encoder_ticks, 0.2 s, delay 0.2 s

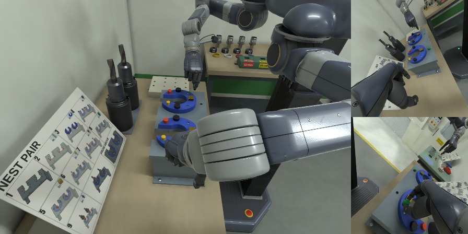R joints 46 89 -100 119 104 -50 -34, 312 -40 208, 0 -1 -100, -15 99 -1, 5, tips 15 33 124, 15 62 125, 7 45 63, -10 43 56, -22 42 51. L joints 96 94 -87 76 131 -93 -88, 344 477 291, 0 0 -100, -34 94 0, 34, tips 15 -13 124, 15 -80 125, 6 -44 74, -10 -40 66, -21 -39 59. Torso joints 618. Base. Camera 379 738 656, 1 -77 -64, -100 -5 3
2574,3057,916,3400,3227,1479,1665,5,15,33,124,15,62,125,7,45,63,-10,43,56,-22,42,51,3139,3121,1057,2910,3534,988,1049,34,15,-13,124,15,-80,125,6,-44,74,-10,-40,66,-21,-39,59,618,0,0,2048

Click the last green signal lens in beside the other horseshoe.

2455,3038,837,3420,3081,1570,1822,0,16,49,119,17,47,120,7,45,63,-11,43,56,-22,42,51,3140,3119,1058,2913,3532,989,1050,33,15,-13,124,15,-80,125,7,-44,74,-10,-40,65,-21,-39,59,619,0,0,2048
